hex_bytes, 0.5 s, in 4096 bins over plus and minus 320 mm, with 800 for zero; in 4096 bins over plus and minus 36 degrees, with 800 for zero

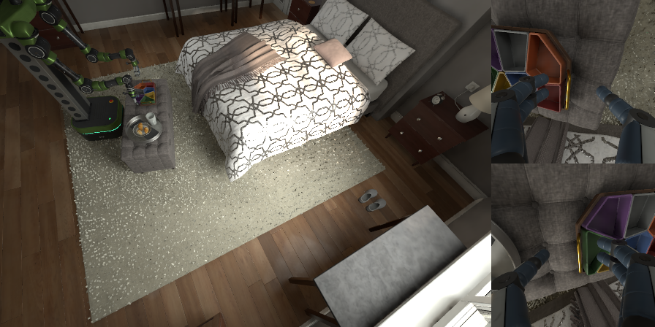R -946 1572 1539, -5 97 25, -20 -26 94, 68, tips 0 -43 146, 12 42 147, -12 42 147. L -1028 1572 1925, 6 97 -25, -20 26 95, 68, tips 0 43 145, 12 -42 147, -12 -43 147. Base. Camera 2152, 8 87 48, 100 -9 0

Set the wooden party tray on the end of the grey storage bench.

91A7E778180080080072A80080080080080080080080080091A80E787800800800725800800800800800800800800800800800800
